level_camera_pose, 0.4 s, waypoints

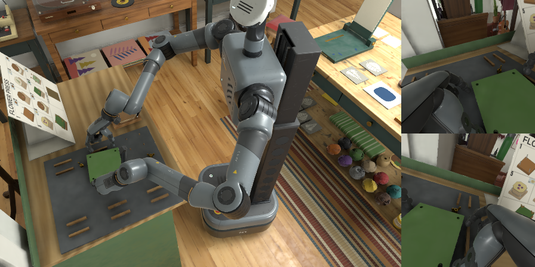R -411 1008 734, 6 96 -28, -98 1 -19, 46, tips 17 4 123, 27 89 124, 6 43 75, -13 40 67. L -357 1023 572, -16 89 43, 91 -4 42, 47, tips 17 -3 124, 27 -89 125, 6 -43 75, -13 -40 67. Base. Camera 1046, 0 78 62, 100 0 0
R397752433506596472402501481046t500500500i500500500m500500500r500500500 L411756393484589543591496542047t500500500i500500500m500500500r500500500 B500500500

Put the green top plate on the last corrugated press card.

R398753432506596472402501481046i500500501 L410756394484589543591496542046t500499500
